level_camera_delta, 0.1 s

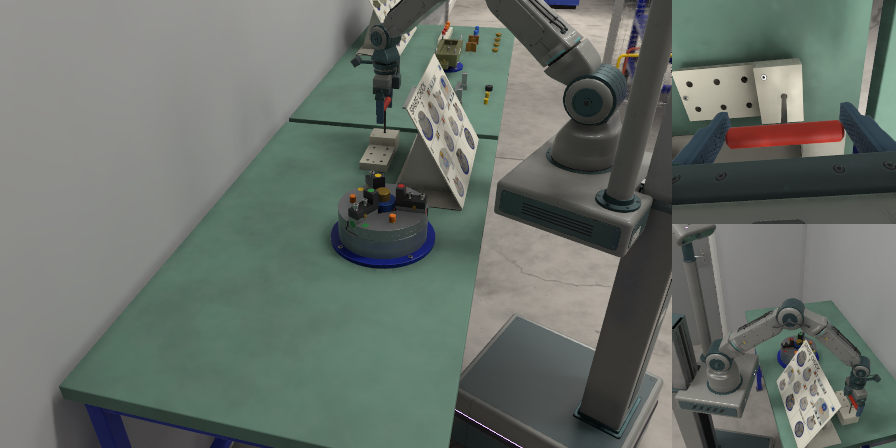R 117 720 1697, 0 100 1, 27 0 96, 110. Base. Camera 1679, -2 55 84, 100 4 0

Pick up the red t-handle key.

R500500500 B500500500
